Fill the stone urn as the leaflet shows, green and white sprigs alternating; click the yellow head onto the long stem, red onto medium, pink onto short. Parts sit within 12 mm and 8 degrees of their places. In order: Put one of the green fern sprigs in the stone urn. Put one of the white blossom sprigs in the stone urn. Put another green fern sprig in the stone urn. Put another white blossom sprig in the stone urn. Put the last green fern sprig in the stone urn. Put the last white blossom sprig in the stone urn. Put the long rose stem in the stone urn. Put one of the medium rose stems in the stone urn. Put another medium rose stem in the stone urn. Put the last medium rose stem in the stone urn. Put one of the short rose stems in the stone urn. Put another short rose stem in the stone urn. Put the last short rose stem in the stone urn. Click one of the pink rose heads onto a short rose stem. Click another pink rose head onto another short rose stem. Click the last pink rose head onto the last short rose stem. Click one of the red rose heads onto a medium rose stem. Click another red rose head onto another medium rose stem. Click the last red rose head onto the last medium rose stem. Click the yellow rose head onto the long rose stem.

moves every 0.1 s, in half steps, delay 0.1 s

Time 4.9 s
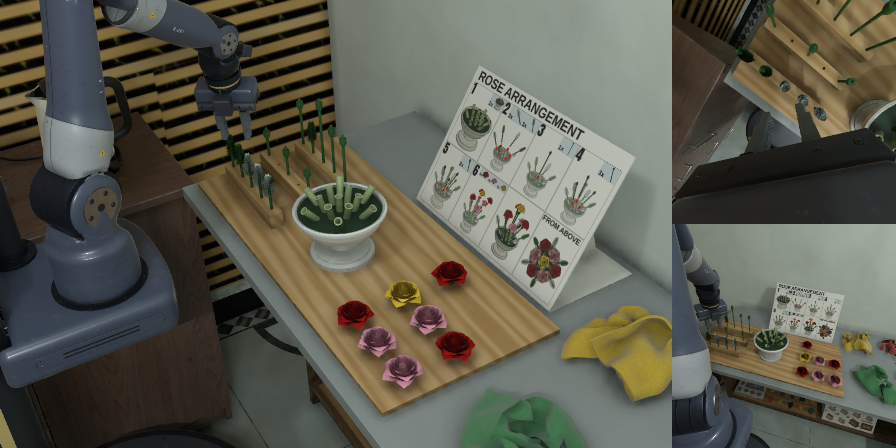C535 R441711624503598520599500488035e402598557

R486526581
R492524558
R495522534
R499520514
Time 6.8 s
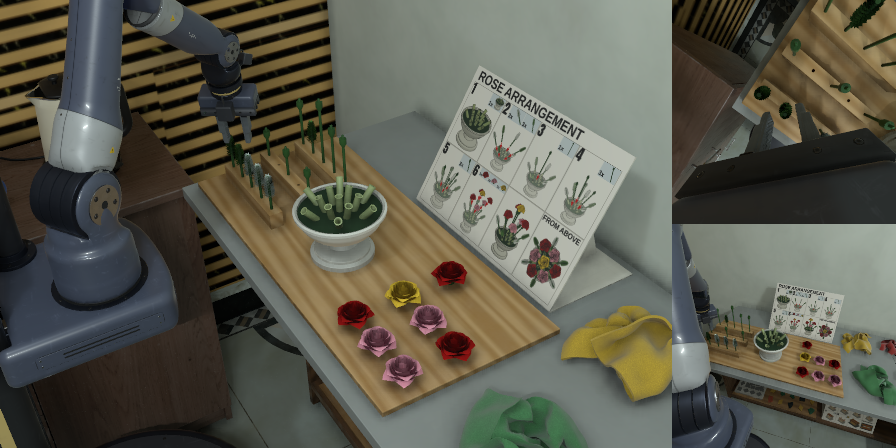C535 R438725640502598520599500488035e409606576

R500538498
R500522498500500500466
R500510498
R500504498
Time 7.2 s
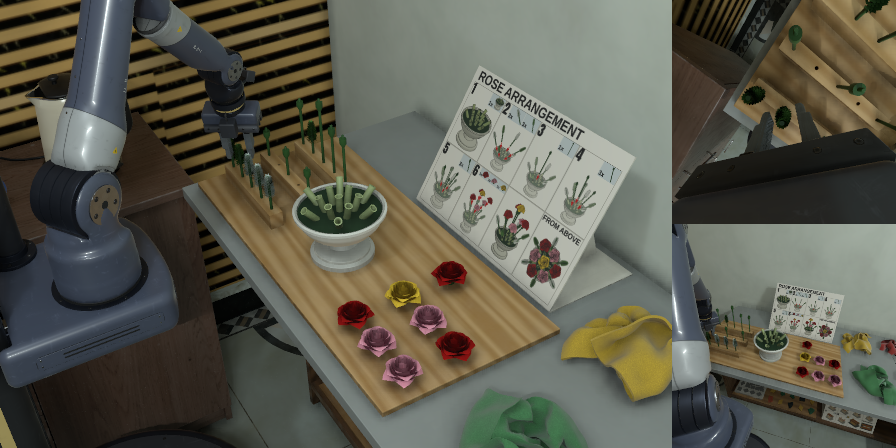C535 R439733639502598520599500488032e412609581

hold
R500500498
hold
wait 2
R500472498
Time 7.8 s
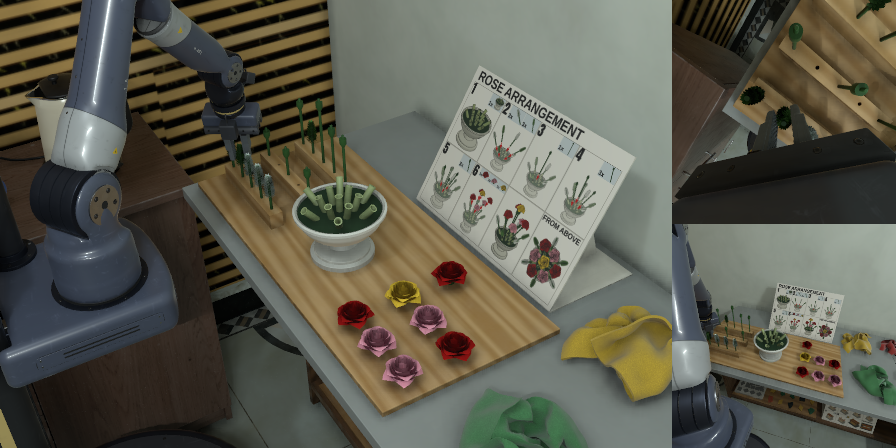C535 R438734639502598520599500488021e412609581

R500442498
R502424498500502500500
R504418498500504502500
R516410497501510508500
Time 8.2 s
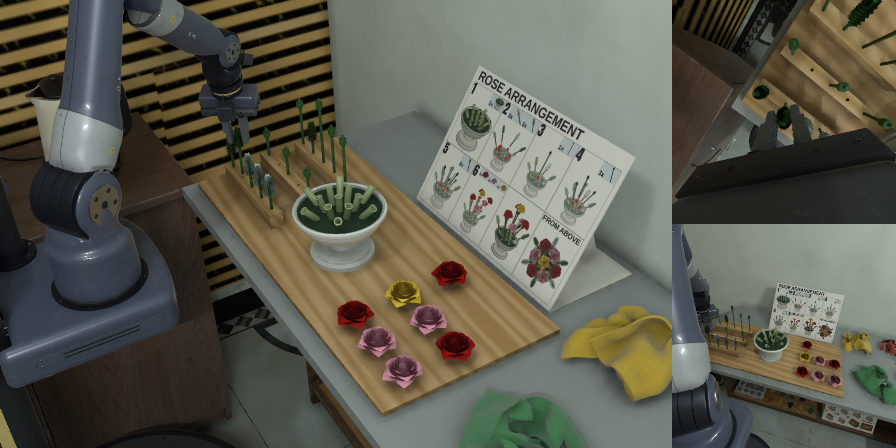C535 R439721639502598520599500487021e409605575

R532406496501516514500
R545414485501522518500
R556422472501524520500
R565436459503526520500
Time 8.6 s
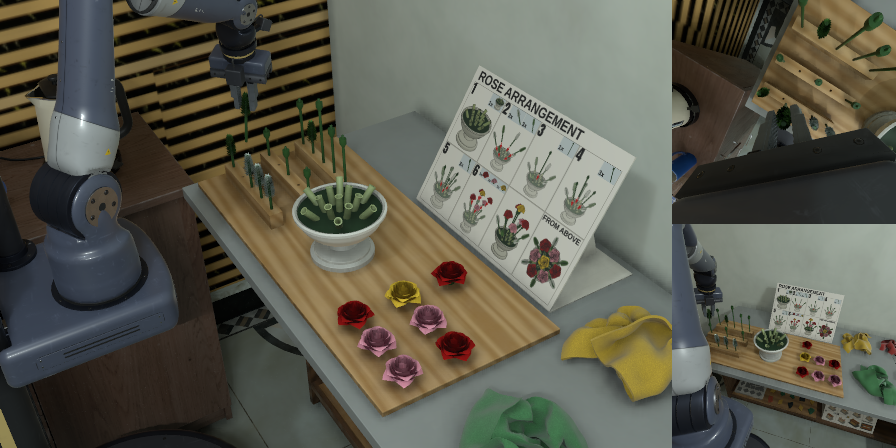C535 R447702638494598521596511474021e408601566

R570452447503526520500
R573468437500526522500
R573480431500528522500
R573488429500528522500
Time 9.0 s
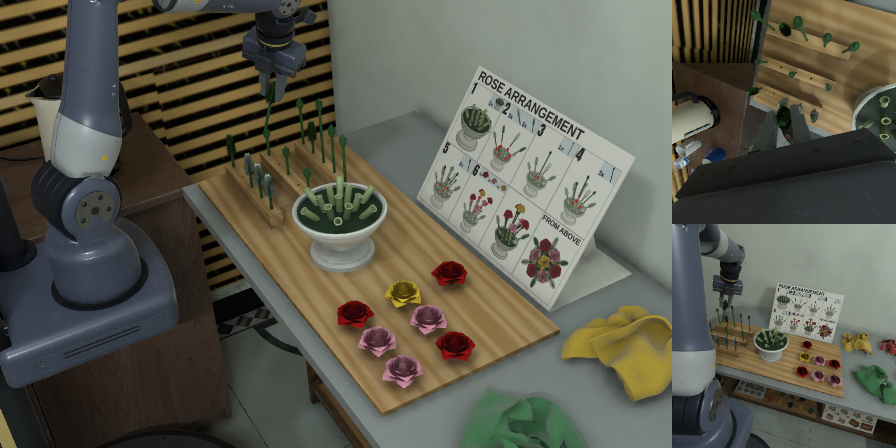C535 R462692626483595525586527456021e413601560

R571494429501528520500
R572500427501528520500
R570502425500528522500
R570504425500526522500
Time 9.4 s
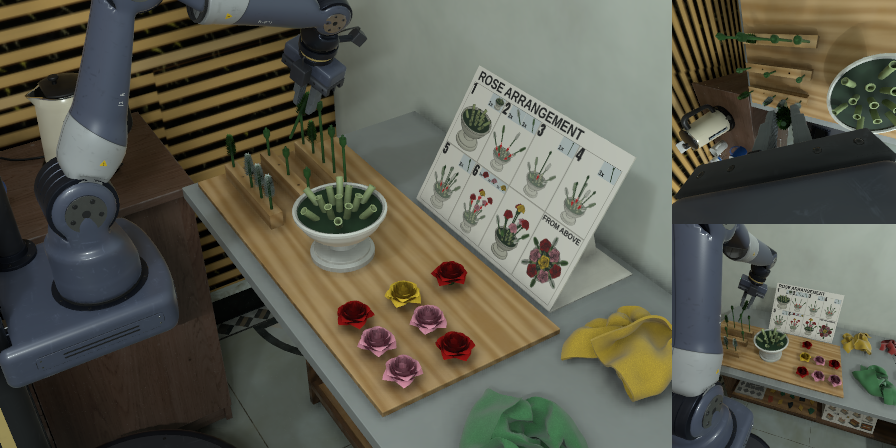C535 R478691610473591531568540439021e423604557

R568508427501526520500
R568510425501526518500
R566510425501524518500
R568510423501522518500
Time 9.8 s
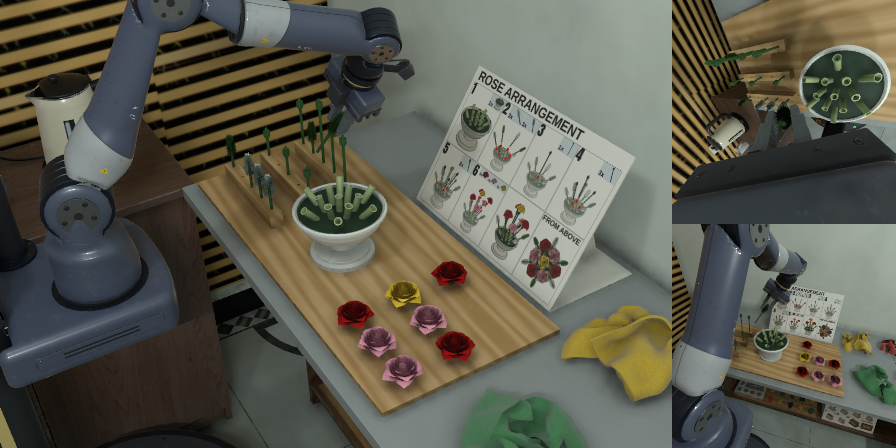C535 R494693594466586537548550428021e436609552

R566510423501520516500
R566510425501514510500
R568512425500508506500
R566514427500504502500
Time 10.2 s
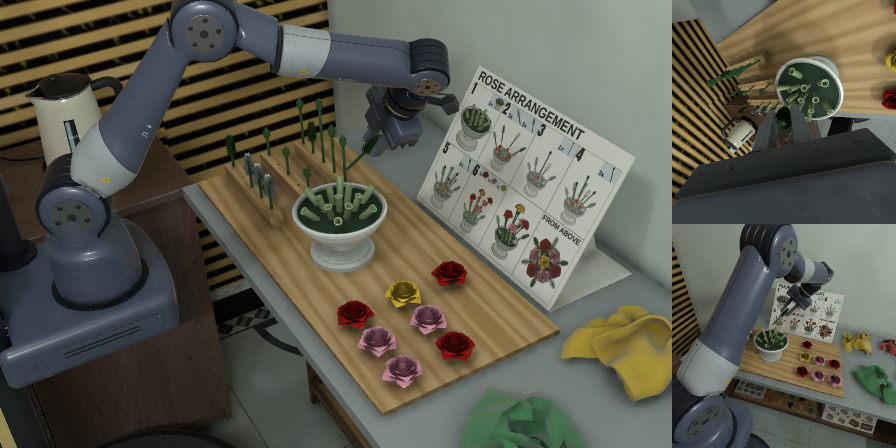C535 R507695579462582543533555423021e450618545

R559516432
R540522451
R520528471
R501526490
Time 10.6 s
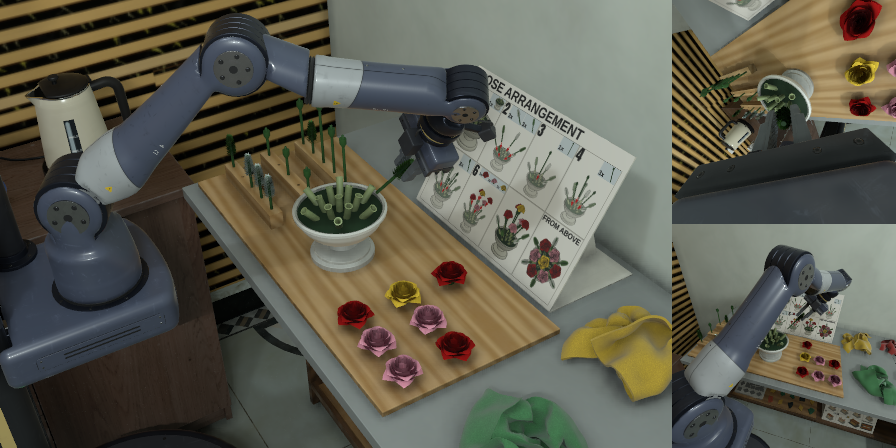C535 R521700565462582543531556423021e460629539

R492520501
R490512505
R492506505
R494502502
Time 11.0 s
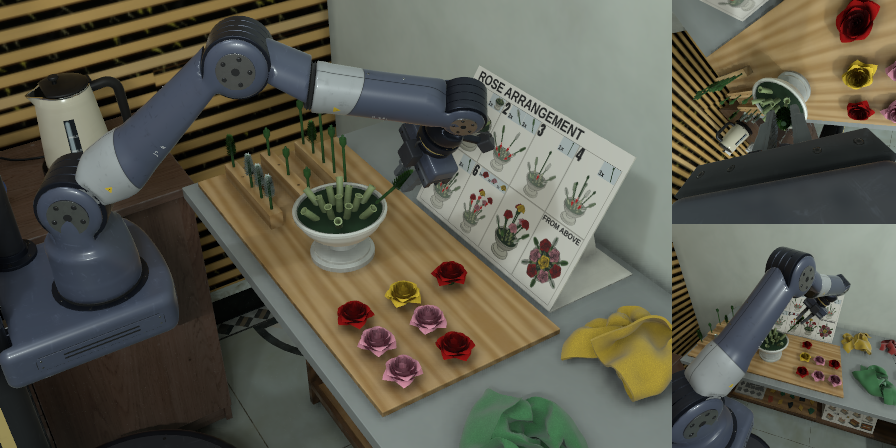C535 R520704564462582543532555423021e461630538

R496500500
hold
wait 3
R496498502
hold
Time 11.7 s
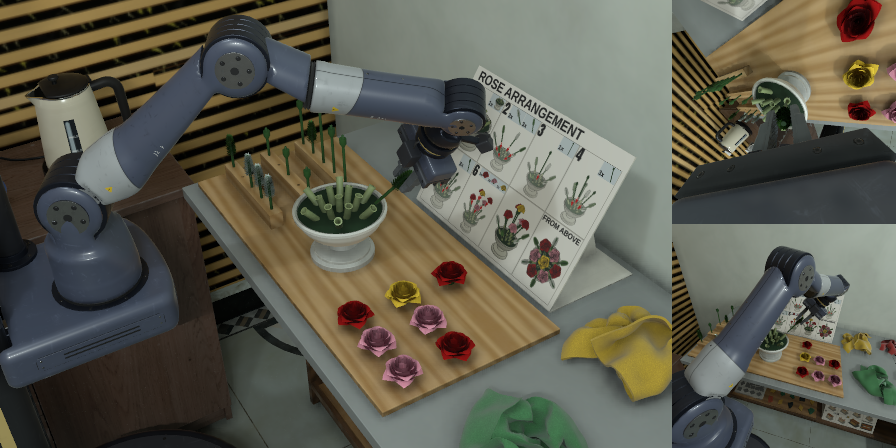C535 R519704565462582543532555423021e461630538

R496498500
hold
hold
R498508502
R496518504498500500500
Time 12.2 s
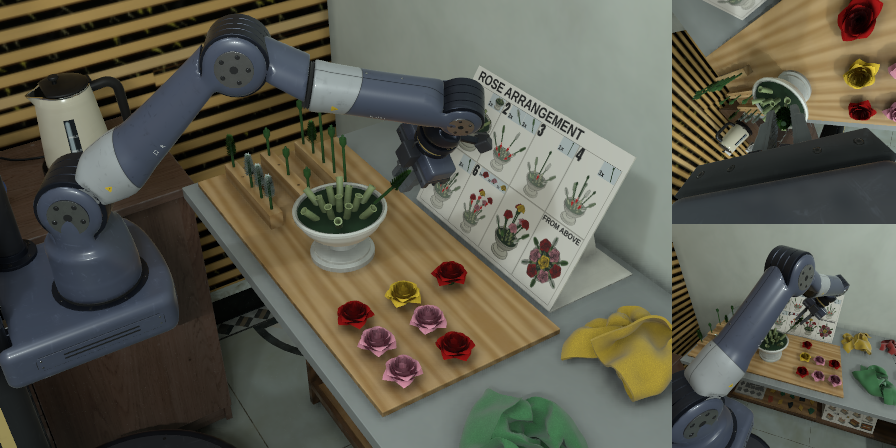C535 R519704565462582543532555423021e460629539

R489522507
R483522509
R481522509
R481520509
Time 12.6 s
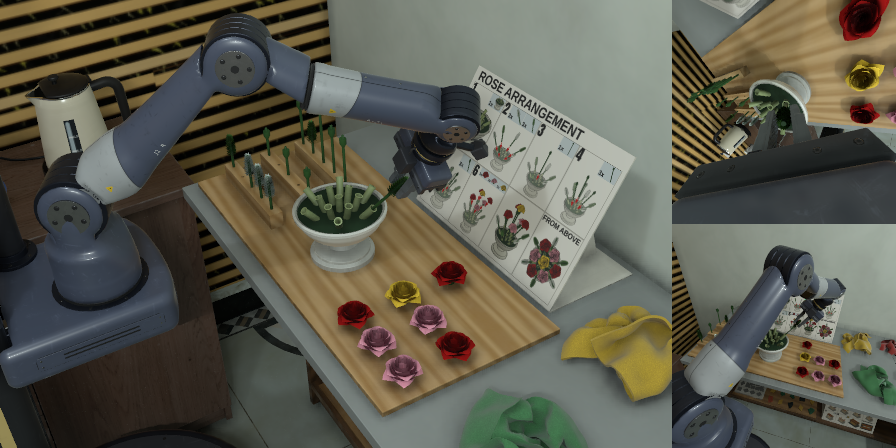C535 R517709566462582542532555422021e460629539

R485516507
R490510505
R494504502
R496500500
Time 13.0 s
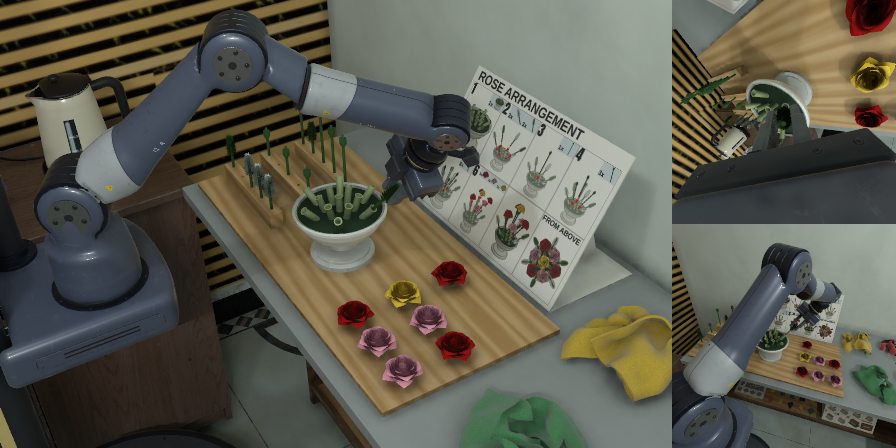C535 R514713568462582542532554422021e460628540

hold
hold
R498498500500498500510
R498498500500498500507
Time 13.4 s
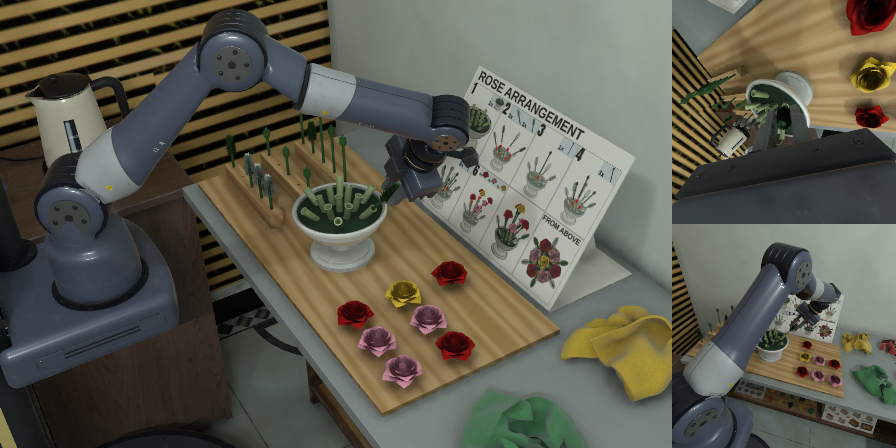C535 R514713568463582543532554422021e459628540

hold
R500498498
hold
hold
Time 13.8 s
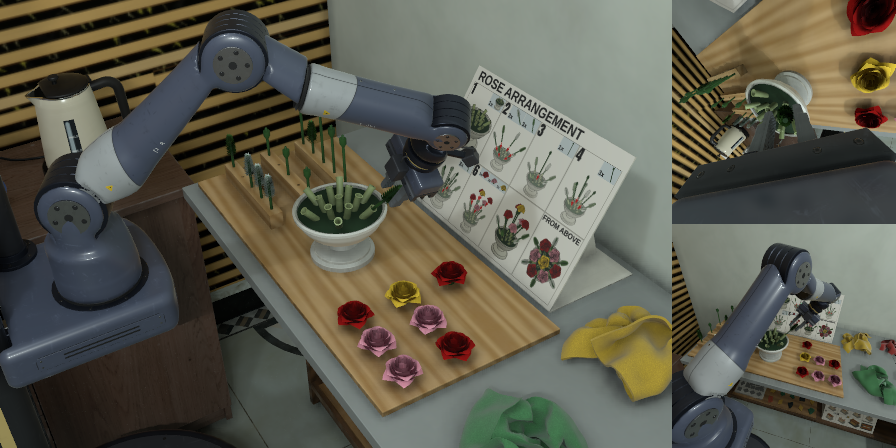C535 R514713568462582542532555423028e460628540

R498498500
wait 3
R513478489500500500506
R530454480
R536436477
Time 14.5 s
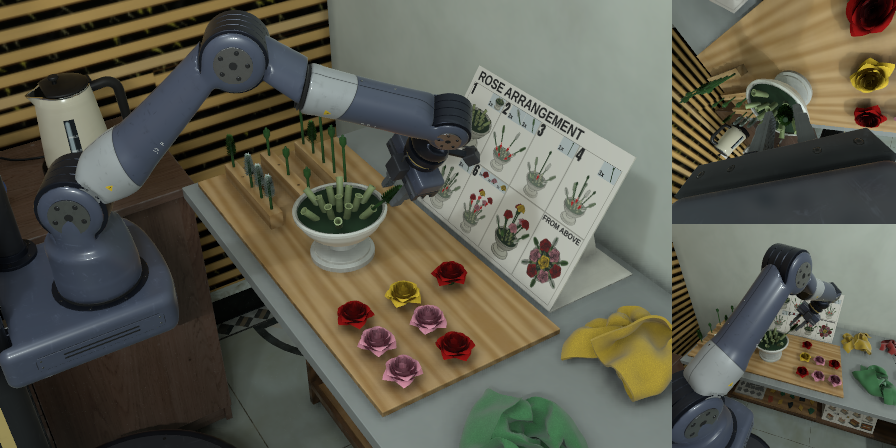C535 R514713568462582542532555423028e460629540

R529428482500500498500
R506428498497502492500
R479436516491502485500
R447460536488500479500
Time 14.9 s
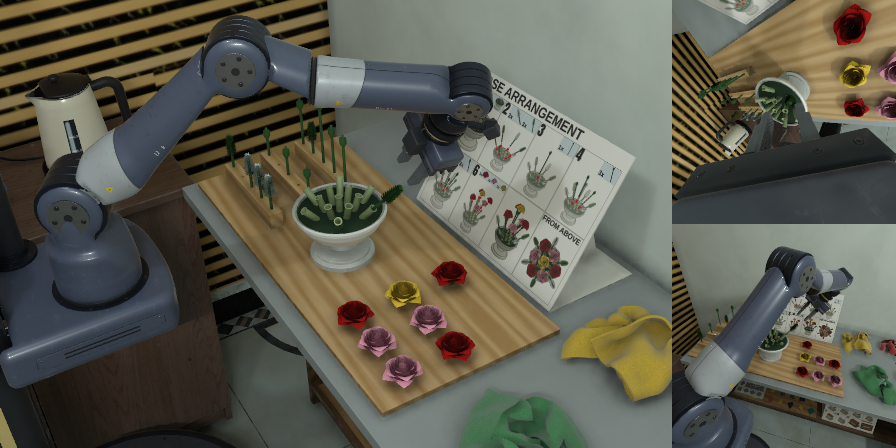C535 R522697564465584542533553422034e459628539

R428488549486498475500
R418506552484500473500
R420516550484500471500
R422522550482500471500
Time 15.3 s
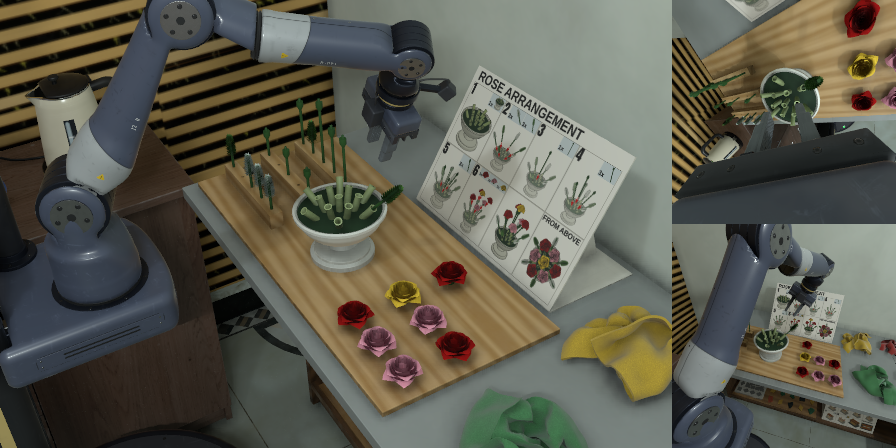C535 R508693574480593532541537417034e440610544

R422526550482500471500
R422530550484500471500
R422532550484500473500
R424532549486500475500
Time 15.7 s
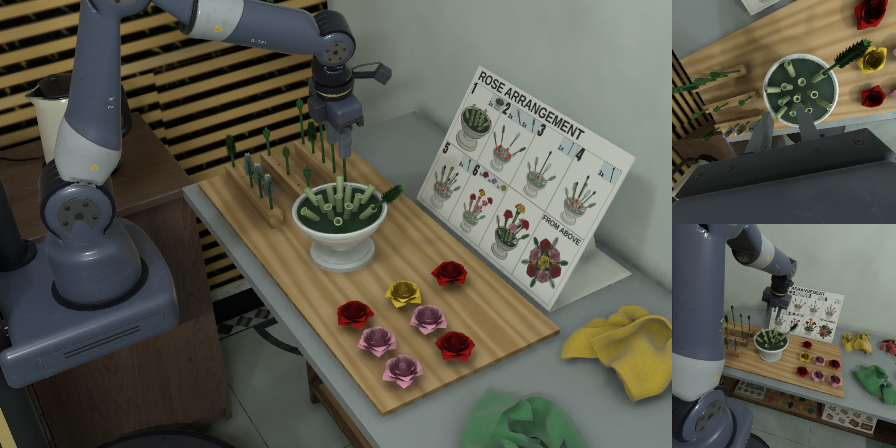C535 R490699585502598519547516413034e419601549

R424534551490500479500
R422536550493500487500
R422538550
R426540549
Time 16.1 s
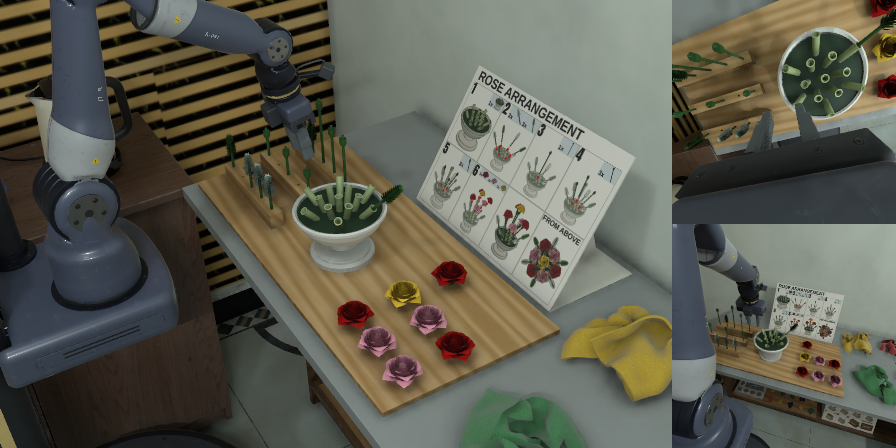C535 R475706595517598511549501413034e408598551

R430542545500500500500
R445538534
R464530521
R483526511
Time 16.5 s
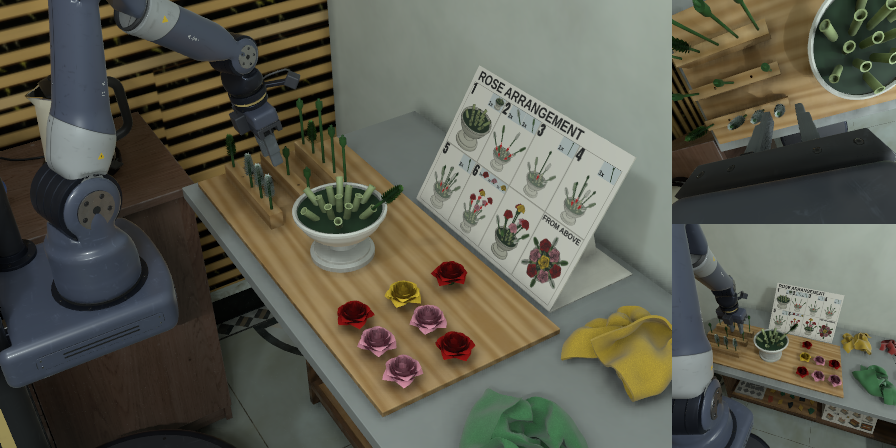C535 R459715606519598509549499413034e406598556

R494522504
R498516500
R500510500
hold
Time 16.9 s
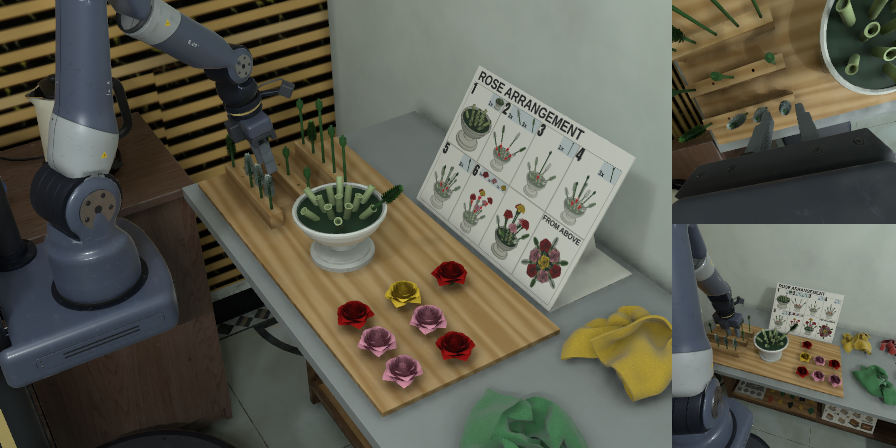C535 R456721608518598509549499413034e408600560

R500500498
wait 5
R502500498
hold
hold
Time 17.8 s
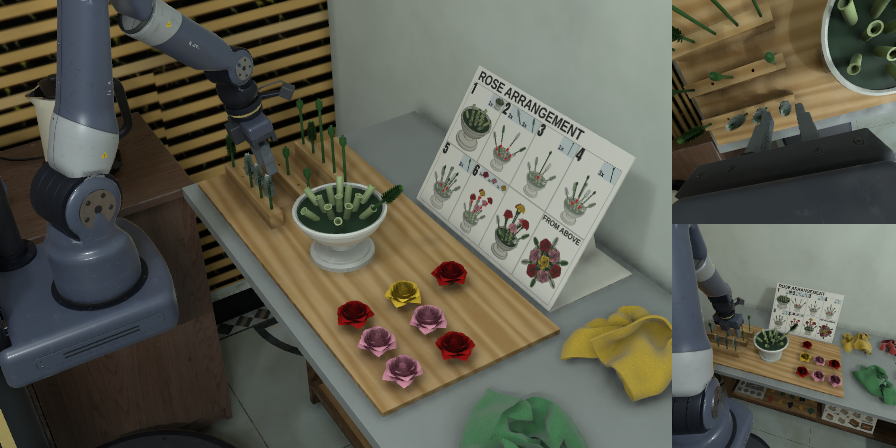C535 R456721608518598509549499413034e409600560

hold
R500518498
R498536498
R498546500
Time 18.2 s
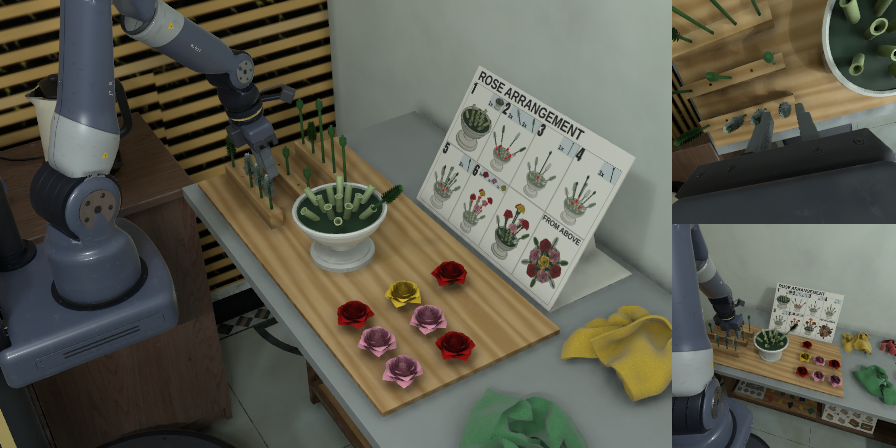C535 R456724608518598509549499413034e410600561

R500546500
R500536498502500500500
R500522498502500500466
R500510498
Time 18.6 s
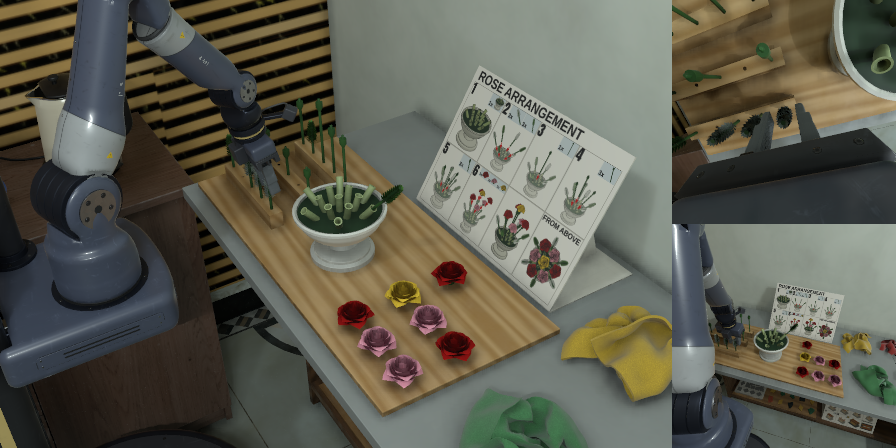C535 R456732608518598510549500413034e415604567

R500504498
hold
hold
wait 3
R500472498
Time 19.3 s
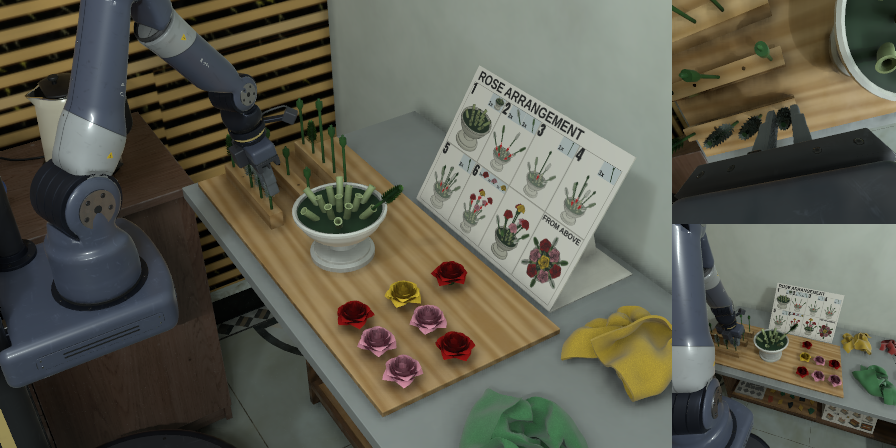C535 R456734608518598510549500413021e416604568

R500442498
R500424496
R500420494502500500500
R507410482512500499500
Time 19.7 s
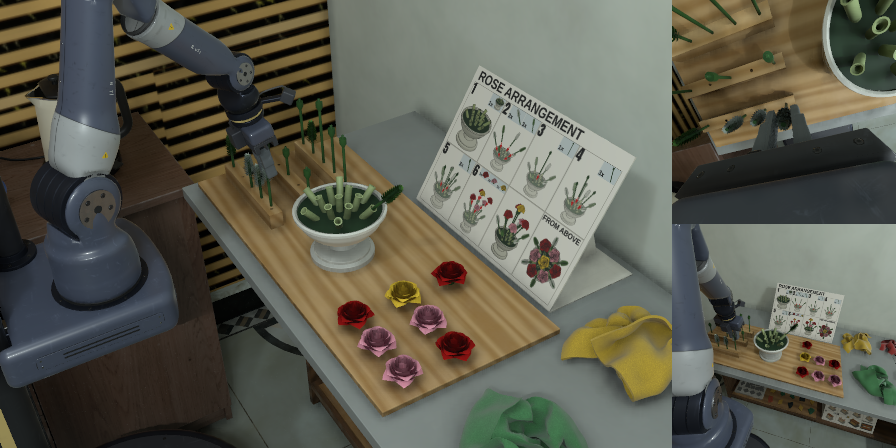C535 R457721607518598510549500413021e410600561

R516408467520500499500
R524414450524500500500
R531424438528500500500
R537440429530500500500
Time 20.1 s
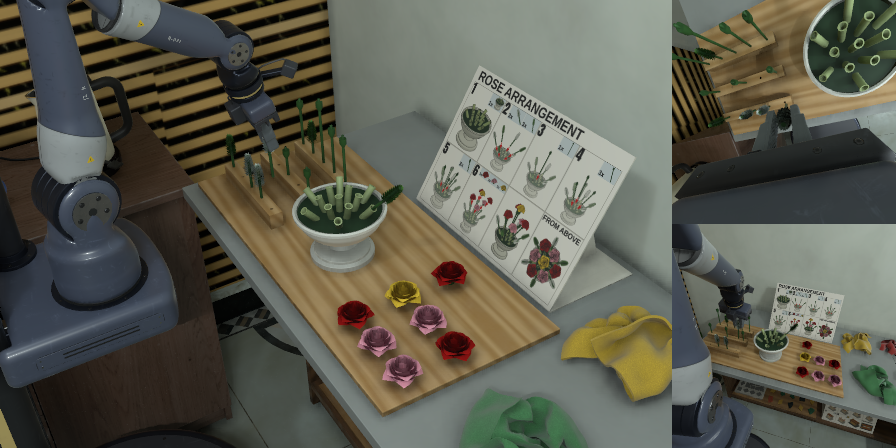C535 R461702599518595526549514414021e398595545

R542454421528500498500
R542470417528500498500
R545482413528500500500
R549494411528498500500
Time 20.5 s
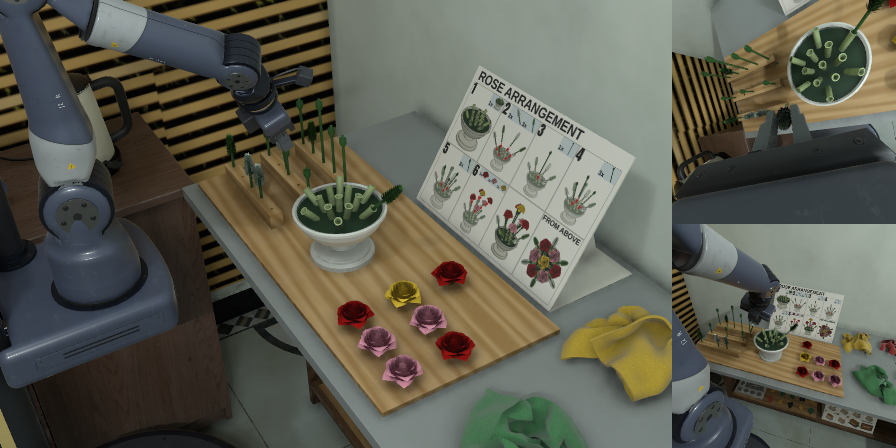C535 R470693582519586547548534419021e390595538

R549504411528498498500
R549512411524500498500
R549518411522500500500
R546526417518500499500
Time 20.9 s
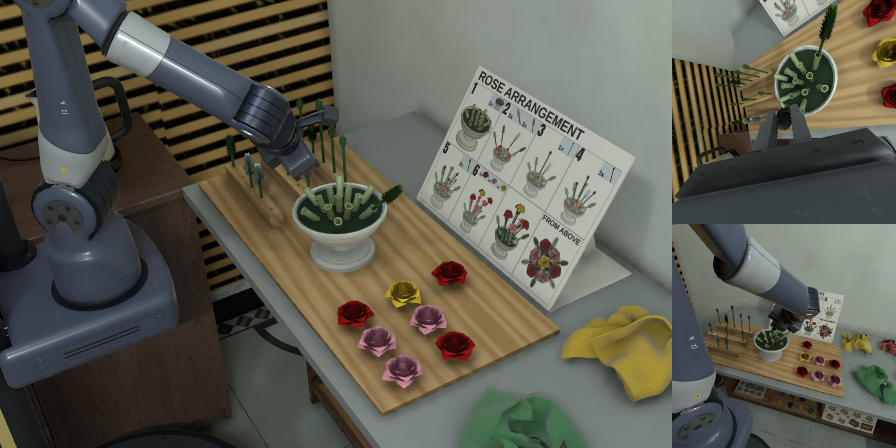C535 R481693562519574564549549428021e402596536

R546532425514500499500
R536534445508500501500
R527530466
R515524489
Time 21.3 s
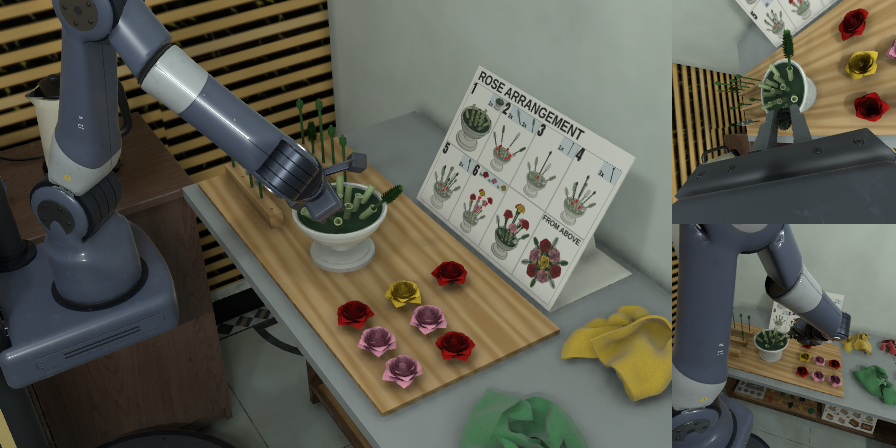C535 R489700548519568571549556433021e419601527

R506520504
R499514510
R497508508
hold
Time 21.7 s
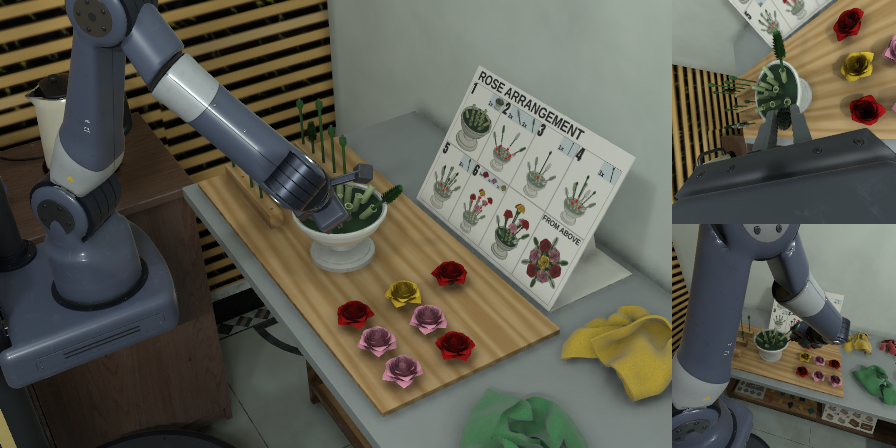C535 R491704548519568570549556433021e424603526

hold
R500500500
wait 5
R498500502
hold
hold
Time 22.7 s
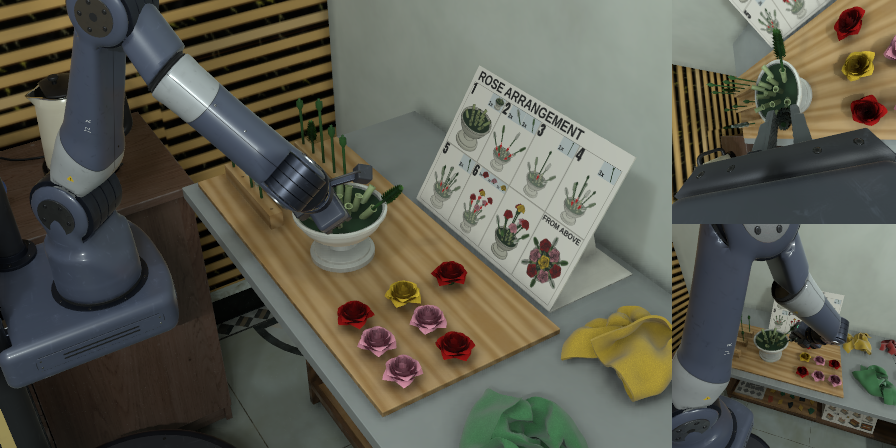C535 R491705549519568570549555433021e424603526

hold
R502506504
R503512508
R501518514
R499522518
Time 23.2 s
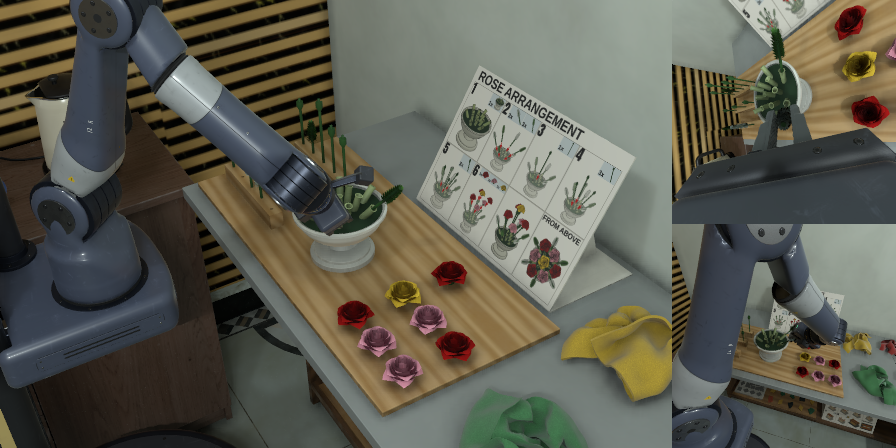C535 R491706550519568570549555433021e425603526

R501524520500502498500
R499522520500500500500
R499516516
R499512510
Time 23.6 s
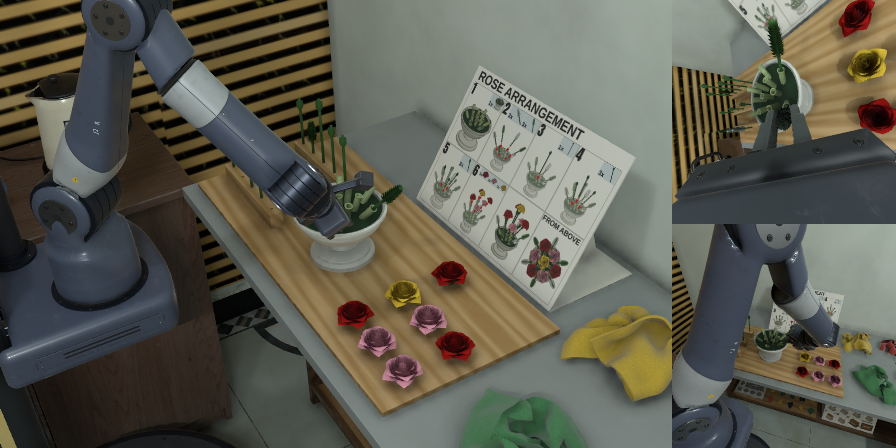C535 R491711554520568570549555432021e428605527

hold
hold
hold
R498498500500500500510
R498498500500500500507
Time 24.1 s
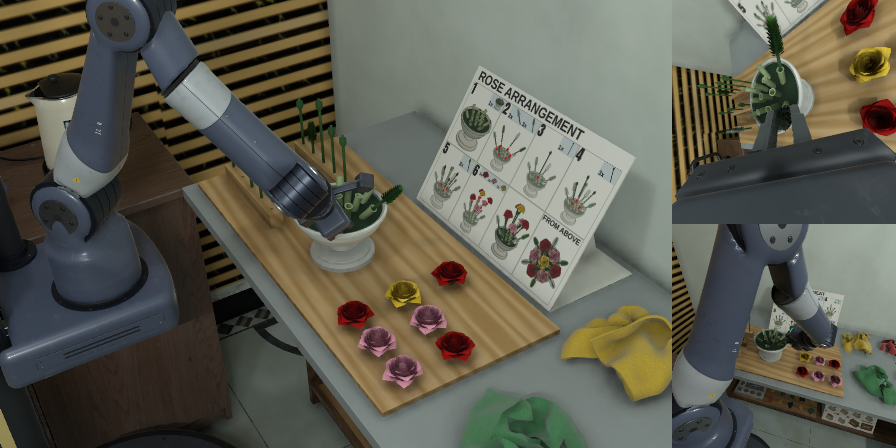C535 R491713555520568570549555432021e430605527

hold
hold
hold
hold
hold
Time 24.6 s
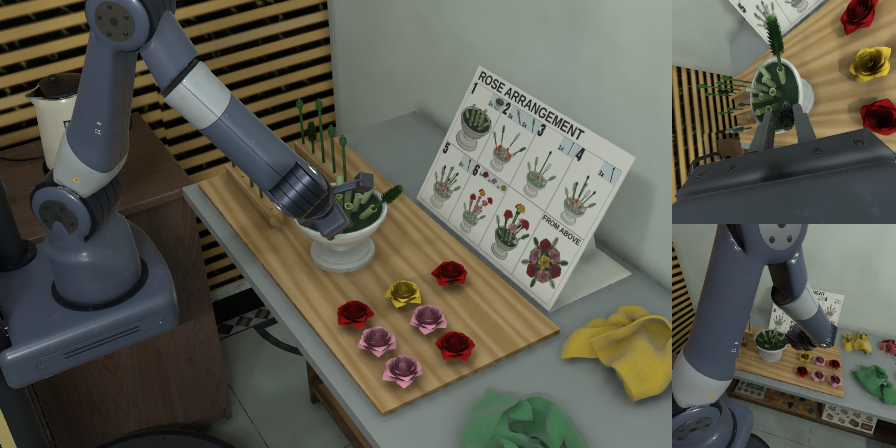C535 R491712555520568570549555432028e429605527

R499478480500500500506
R497454460
R488434451496500500500
R477428460492500501500
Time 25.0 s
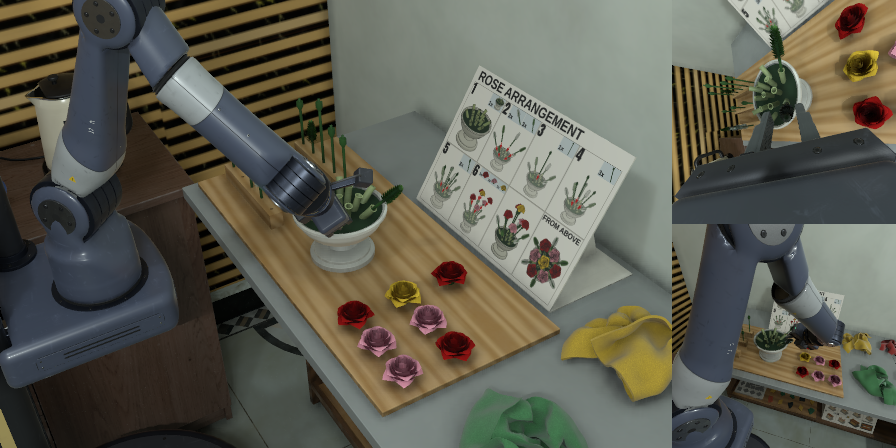C535 R491708551520568570549555432034e426603526

R460438497490498503500
R449456536486498505500
R445482568482498505500
R445502586477498506500
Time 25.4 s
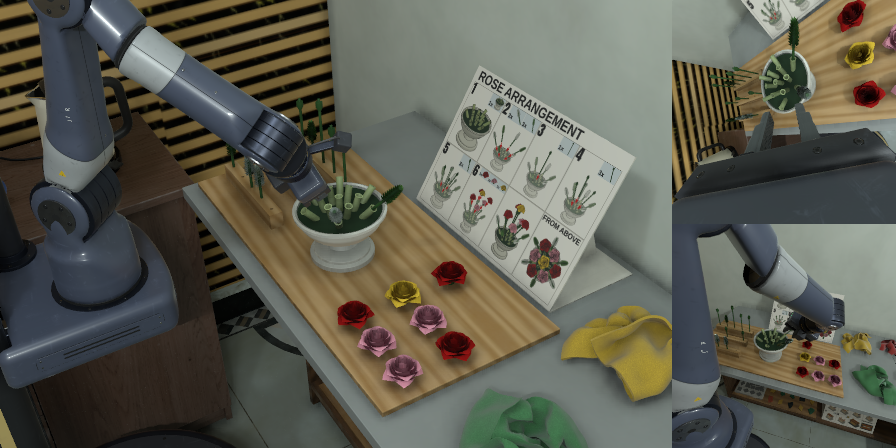C535 R482694552518576563548549427034e410597531

R447514592475498506500
R451520593475498506500
R453522593473498506500
R453524593473498508500
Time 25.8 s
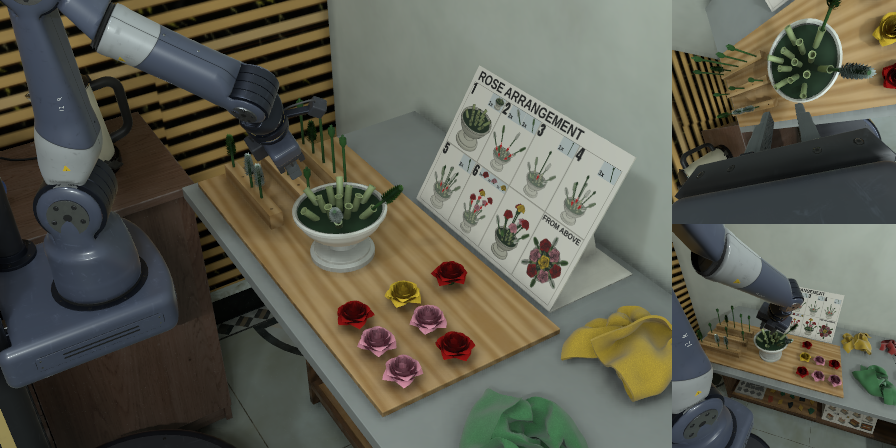C535 R470697572513587547547537420034e396595538

R453524593473498508500
R455526591473498508500
R457524591473498506500
R457524593473498506500
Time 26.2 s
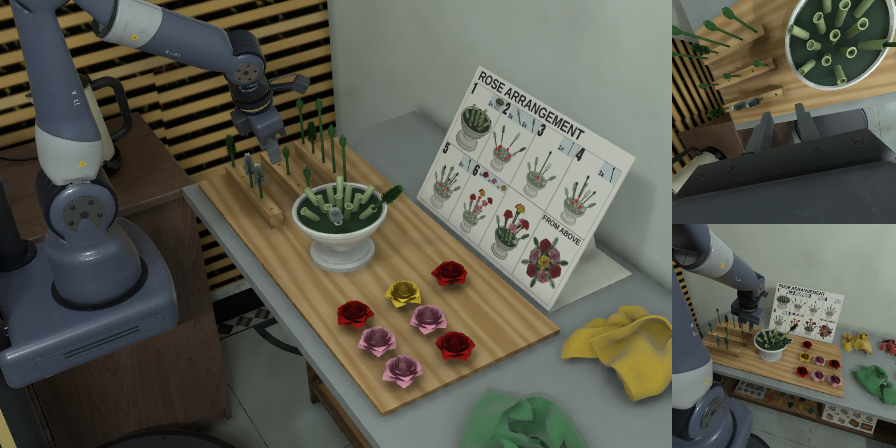C535 R461702590508595530547523415034e396595542

R455524595475498508500
R453526595477498508500
R455524591479498507500
R455522591482498505500
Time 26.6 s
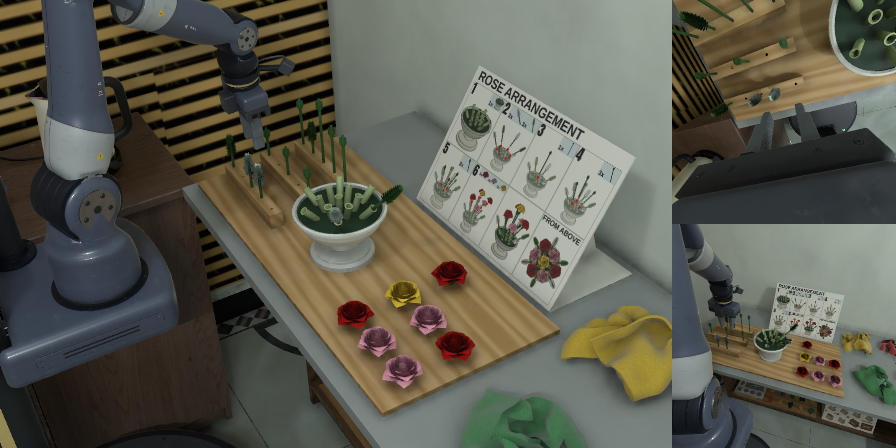C535 R451708611503599511548508412034e404598554

R453522595488498505500
R453522595494498504500
R455522593498500502500
R457522587
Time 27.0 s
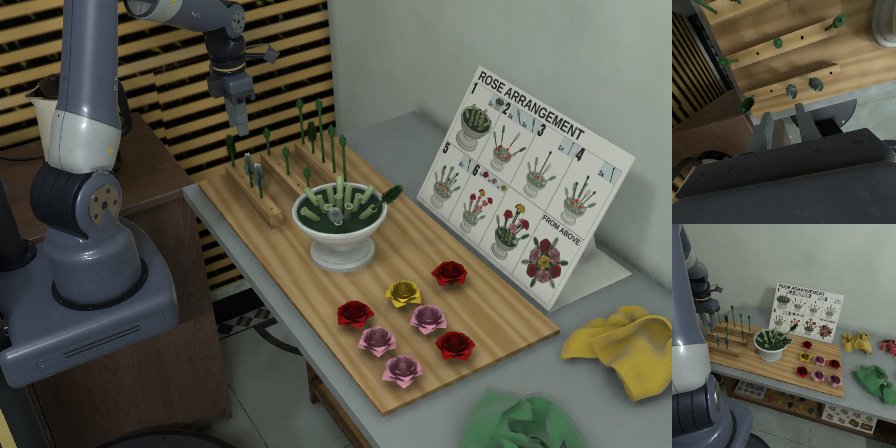C535 R440713634501600500549499413034e408603572

R465520572
R474518552
R486518529
R495518510
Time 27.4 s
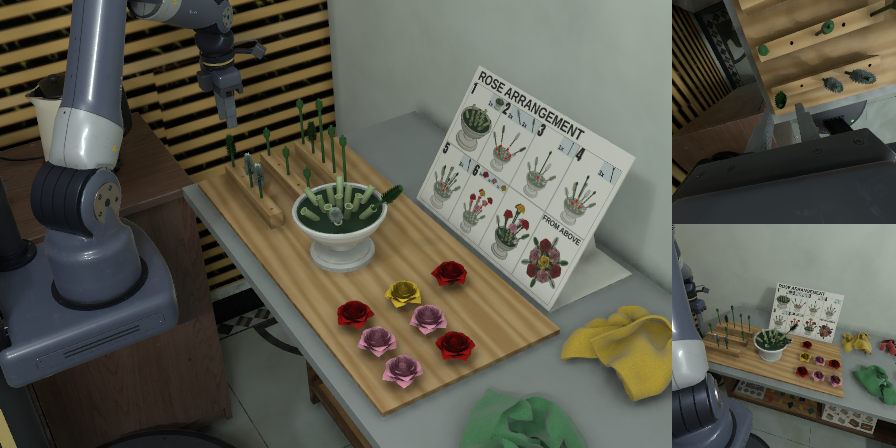C535 R433718648500600499549499413034e407609584

R498516502
R498512498
hold
R500500498
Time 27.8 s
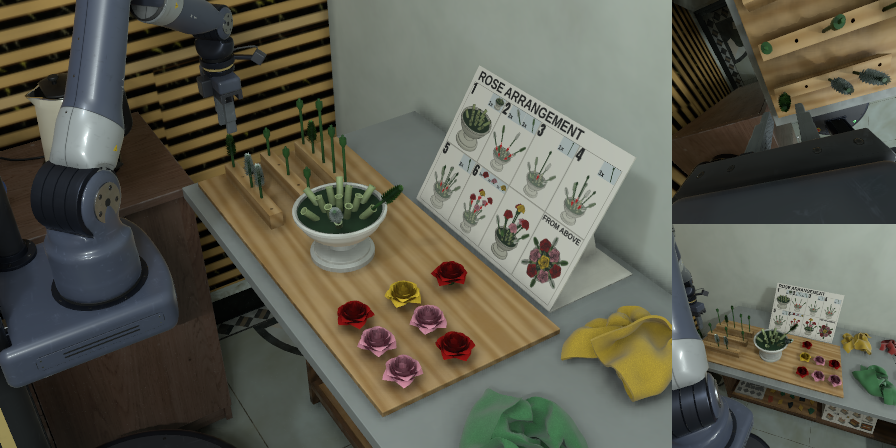C535 R432721649500600500549500413034e408611586

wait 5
R502496496
hold
hold
hold
R500518496
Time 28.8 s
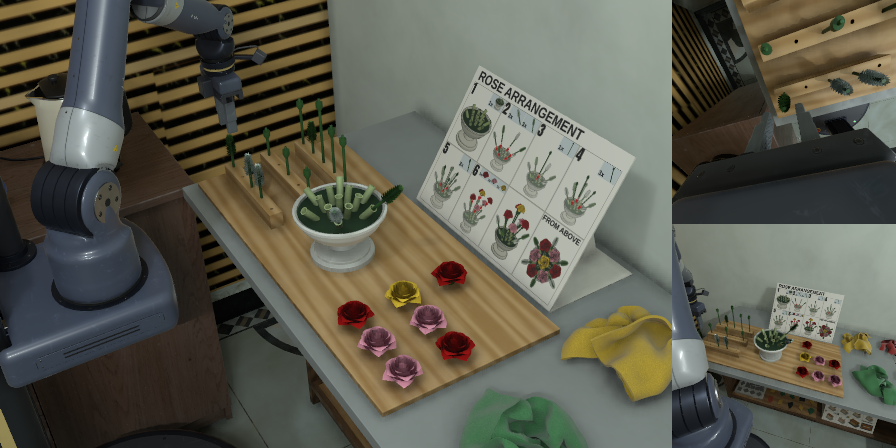C535 R432721649500600500549500413034e408611586

R500536496
R500546496
R500544496
R500534496
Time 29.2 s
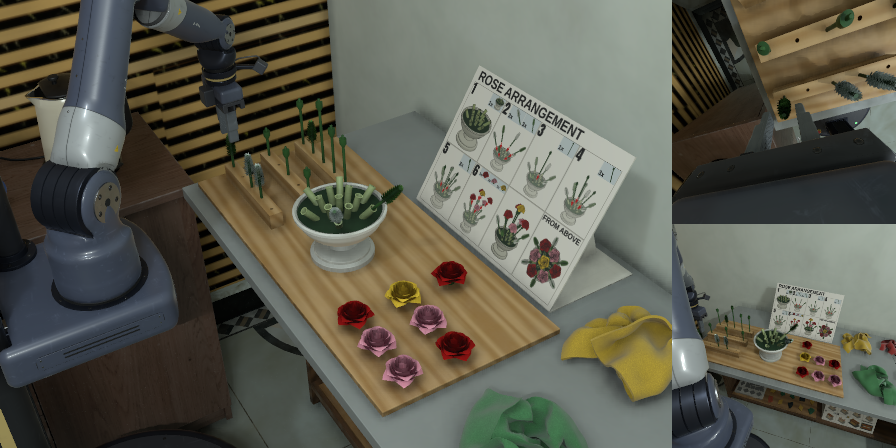C535 R432728649500600500549500413034e409613589

R500522498500500500466
R500508498
R500502498
hold
